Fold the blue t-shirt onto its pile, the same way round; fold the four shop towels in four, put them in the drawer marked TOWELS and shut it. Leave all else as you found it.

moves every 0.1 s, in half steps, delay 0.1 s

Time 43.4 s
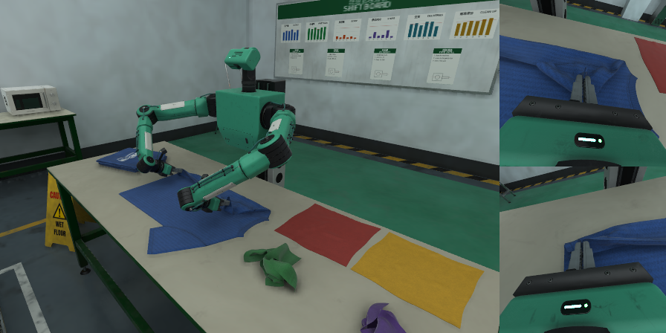C522 R407659618562543566573500431004e356589663 L479658522562543566573500432004e524584488

R495504494 L490512487501500498500
hold
R500500500 L500502500
R502500501501500498500
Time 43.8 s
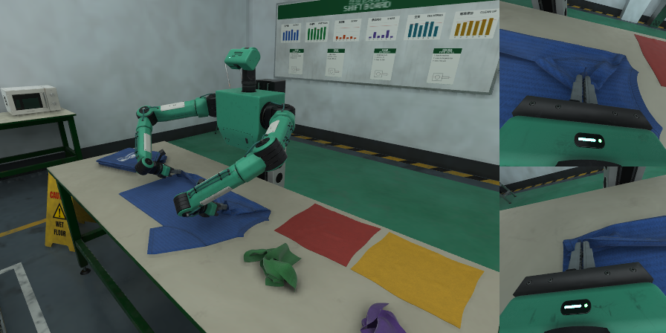C522 R406659617562543566573500431004e356590661 L478659520562542566573500432004e522586488

hold
hold
hold
hold
R502498501499500502510 L502498501500500500510
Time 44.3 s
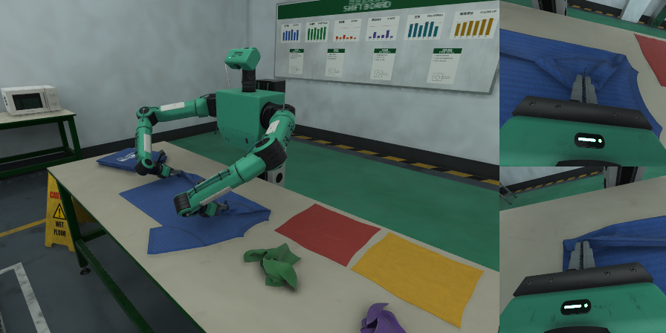C522 R406659617562542566573500431004e356591661 L478659520562542566573500432004e521586488

R500500500500500500505e500494490 L500500500500500500505
R498502499500500500506e501496486 L500502497500500500510
R498502499e502504491 L498502496
R498502499500500500508 L497502498500500500515
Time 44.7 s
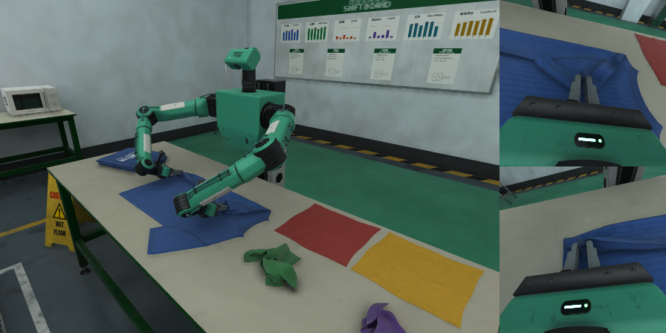C522 R406660617562542566573500432016e356590660 L477660519562542566573500432016e521587488

R498502499 L497502498
R498502499 L497502498
R493500492499500502500 L492500491499500502500
R487500485498500503505 L487498485498500503505
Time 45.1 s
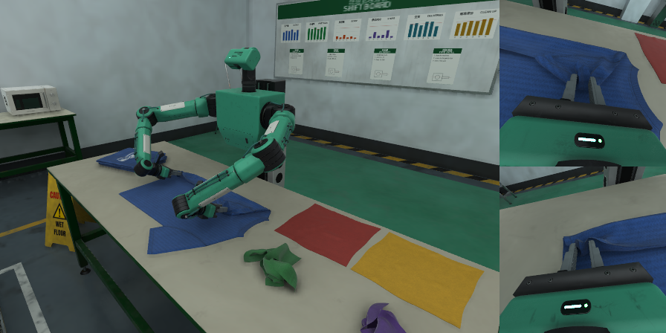C522 R405660616562542566573500431024e356590659 L476660518562542566573500432024e520587489

R477498474496500505500 L476498476495500504500
R472496468494500505500 L471496469494500505500e471494508
R469494465491500508500 L469494468491500508500
R469492468490500510503 L471492469490500510503
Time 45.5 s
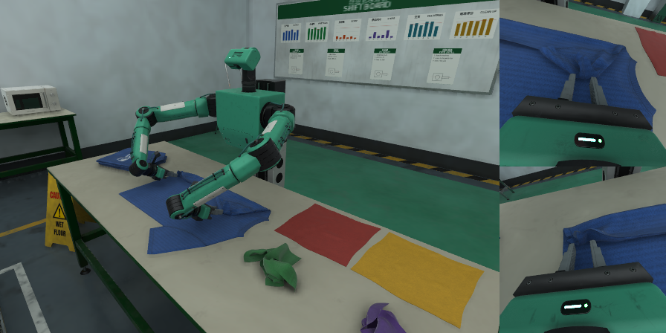C522 R399660609560547564573500431029e356589656 L470660512560548564573500432029e515586490

R469488468490500510500e502482478 L472490471490500510500
R468486470489500511500 L474486472489500511500
R468482470487498513500 L474480472487500513500
R469478471489500511500 L475478473489500511500
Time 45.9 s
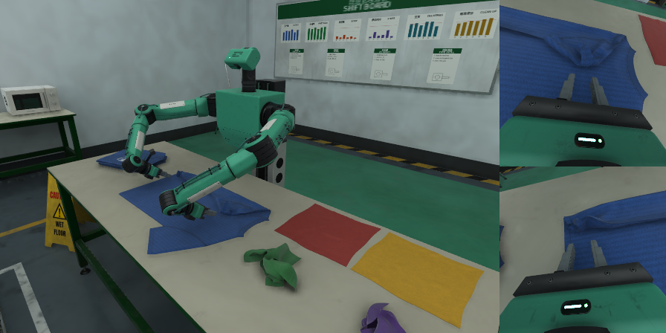C522 R391657602555558559573500432032e356585654 L463657505555559559573500432032e514583490

R471474472487500510500 L477474474489500511500
R470472474487500510503 L477472474487500510504
R473470476489500511500 L480470477489500511500e492474501
R476472479491500511500e501478493 L484472482490500510500
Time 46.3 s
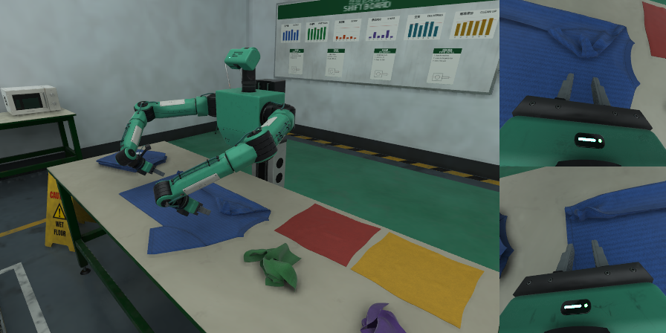C522 R384651596551567554573500432035e356581654 L458651499550567554573500432036e513578490

R481476485492500507500e501482493 L487474487492500507500
R487480490494500505500e501484496 L492480491494500505500
R494490495 L498490496
hold
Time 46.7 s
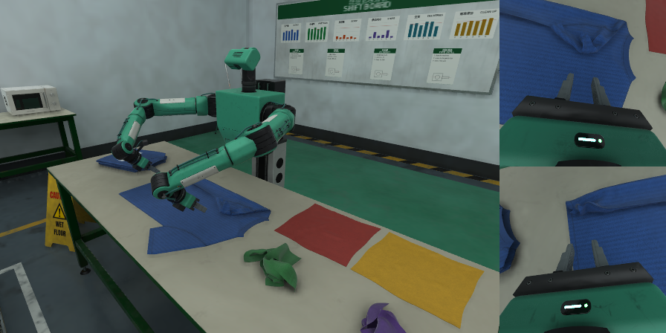C522 R381648594548571551573500431035e356577654 L456648497548571551573500432036e513574490

hold
hold
R511496511496500505500 L508498516496500505504
R520494523491500508494 L517496534491500508512
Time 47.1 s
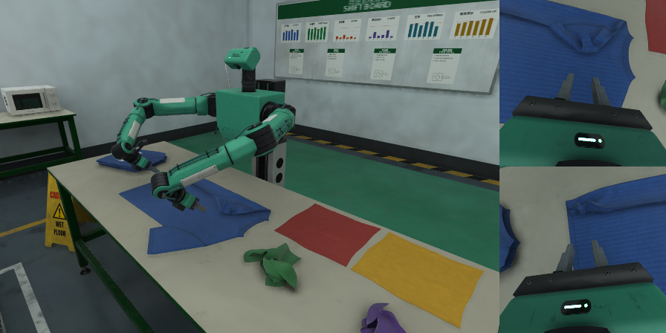C522 R382648595548572551573500432035e356577655 L457648498548572551573500432040e515573490

R529494535486500512500 L526492551487500513500
R536494541482500516495 L532494560482500516507
R540496544481500518500 L535496563481500518500
R540498544481500518495 L536498564481500518508e556472493
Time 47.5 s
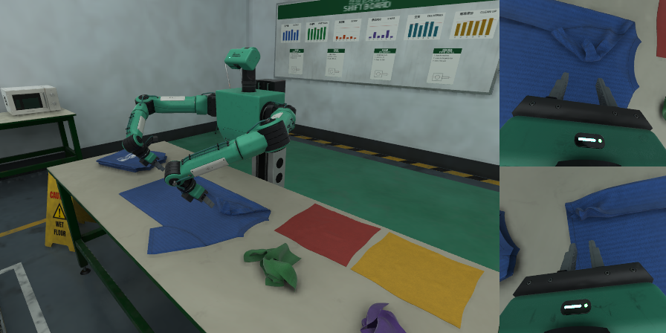C522 R390647604537584540573500432020e354573668 L464647512538584540573500431063e527568487

R537500544481500518500 L536500561481500518500
R535500543481500518496e503488555 L537500559481500518507
R535500543481500518500e504486554 L541500555482500519500
R536502541482500516500 L542502553482500519503
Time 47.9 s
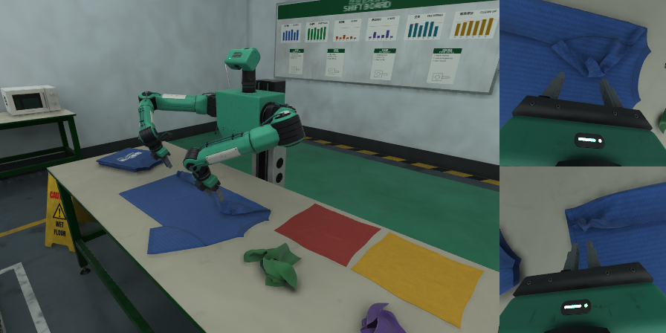C522 R397648612527592529573500432016e355571681 L470648523527592528573500431070e539563486

R538510545483500515500 L547510554482500516500
R539520548483500515500 L550520557485498513503
R535528543483500515500 L545530553486500515500
R529536535485500513500 L538538542486500515500e513510500
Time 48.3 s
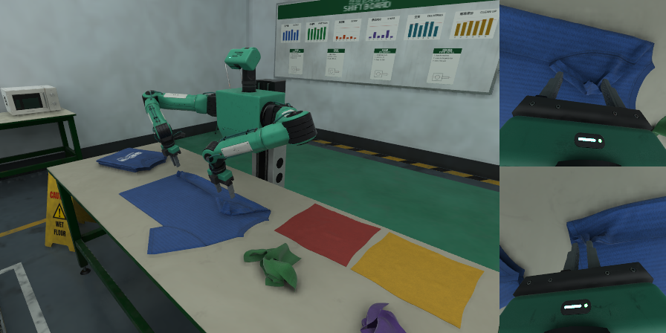C522 R404652621516597517573500432016e356573692 L480652534516597517573500432076e547563486

R520542523491500508500 L528546529491500508500
R510542513 L516548518
R506538505 L508544509
R502530501 L503536502
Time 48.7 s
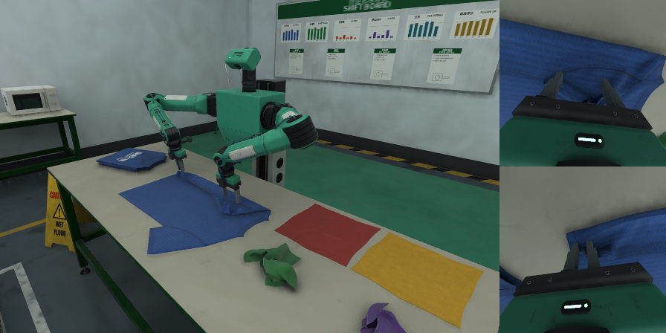C522 R407661624512598513573500432016e357577694 L484662539513598513573500432076e546567486

R498516499e498500486 L497520498499500502500
R495508494e498498486 L490508490
R490504487e498502486 L483504479
R487504485500500500497e498504486 L478504473
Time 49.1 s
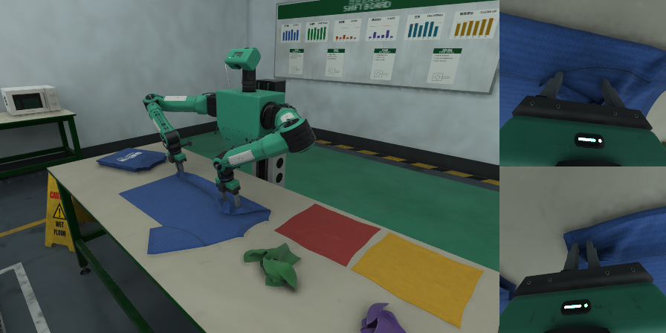C522 R405664622512598513573500432015e356578692 L481665536512598512573500432076e544569485

R485502483e498498483 L475502470
R484500482 L472498471
R484500482 L472498471
R484500482 L472498471e484498501
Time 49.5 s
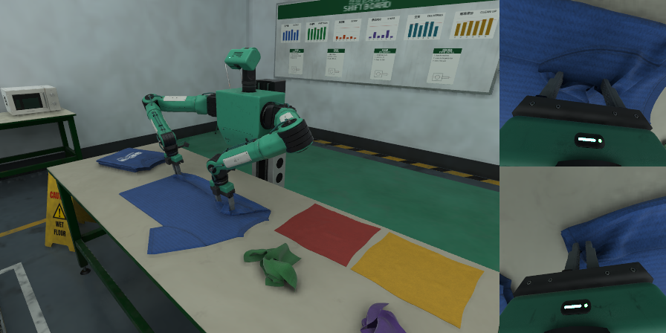C522 R402664619512598513573500432013e356577689 L476665530512598512573500432076e542569485

R485500483 L472498471e482494501
R482498484 L472498471
R482500484 L472498471
R484500482 L472500471
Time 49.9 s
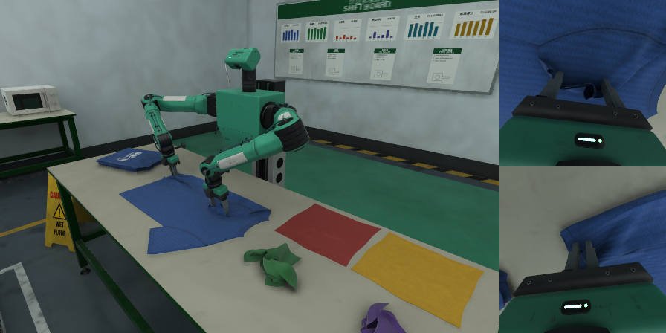C522 R398665615512598513573500432013e355577687 L469665523512598512573500432076e538568486

R484498482 L472500471
R481498482 L472498471
R481500482 L472498471
R482500481 L474498472
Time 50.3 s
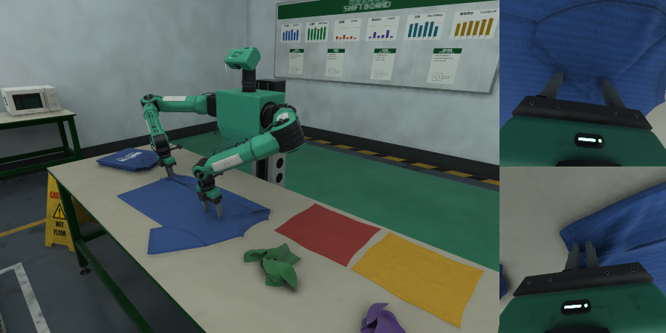C522 R394665611512598513573500432013e355577684 L463665517512598512573500431076e535569486

R484500482 L474498472e478498503
R482498481 L474498472502500501500
R482498481 L475498473
R482498478499500502504e497492478 L475498473500500500497
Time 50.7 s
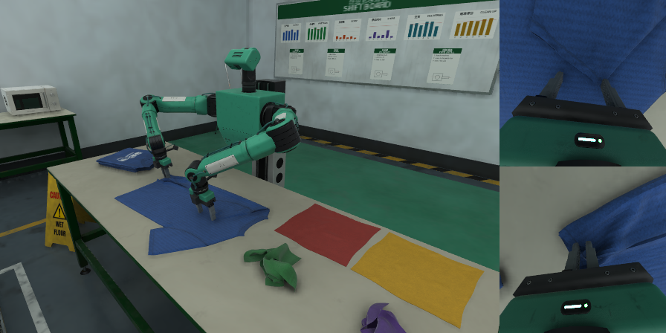C522 R390665607512598513573500432013e355577682 L458666510512598513573500431076e532570486

R482498478 L475496473
R480494477499500502504 L477494474499500502496
R482490478500500500500 L480488474
R483482476500500500504 L481482475500500500496
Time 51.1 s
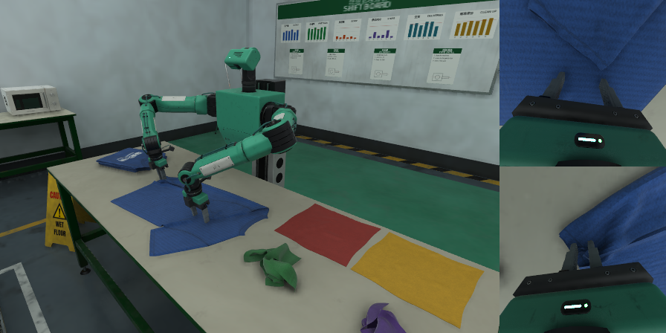C522 R385663601512598513573500432025e354576678 L452664504512598513573500432065e528570487

R481478475 L481474475
R480474477500500500504 L484470475500500500497
R482472478 L486470476
R486472479 L488472480e488488503
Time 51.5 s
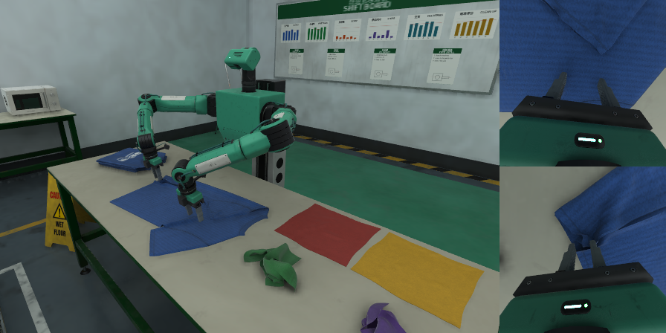C522 R381658596512598513573500432029e354574675 L448658498512598513573500432062e527569487

R488478483 L489478484e488490503
R491486488 L493484489e490494503
R496492495 L498492496
L501494498499500502497
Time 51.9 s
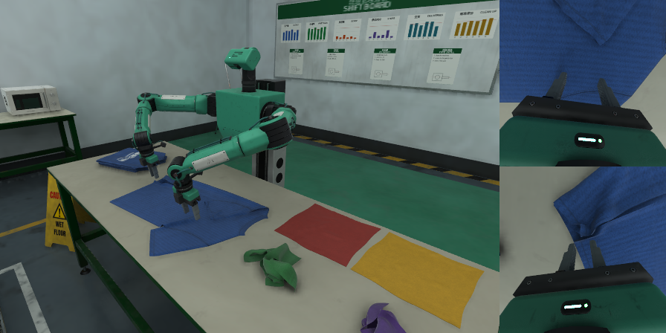C522 R379655593512598513573500432029e354573673 L447656496512598513573500432062e526566487

R502498501
L502498501500500500500
hold
hold
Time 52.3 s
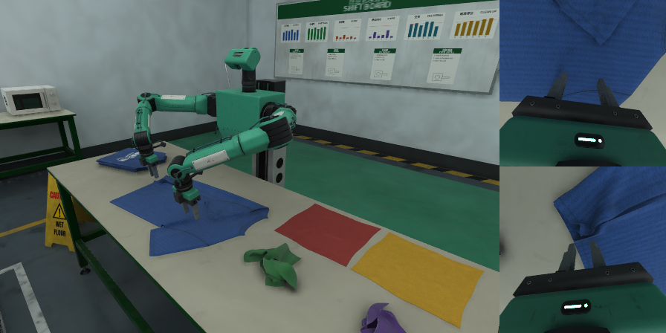C522 R379655593512598513573500432029e354573673 L447655496512598513573500432059e526566487

hold
R508496509498494503500 L502496491498506503500
R515494517495488504493 L499492479496512505495
R522492524492482504500 L497486468495520506500
